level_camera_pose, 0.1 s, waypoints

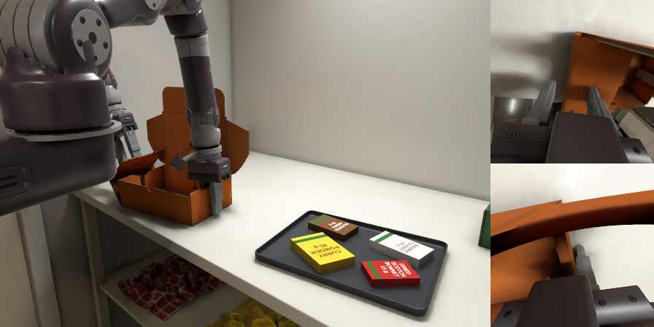R -83 341 823, 7 100 -4, 84 -7 -53, 16. L -324 259 972, 32 93 -20, 79 -37 -49, 50. Base. Camera 362, 0 27 96, 100 1 0
R479585456507600496584493447016 L419565493532593480579463451050 B500500500

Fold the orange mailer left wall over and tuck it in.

R479586456507600496585492447011 L424567490531593480579463451061
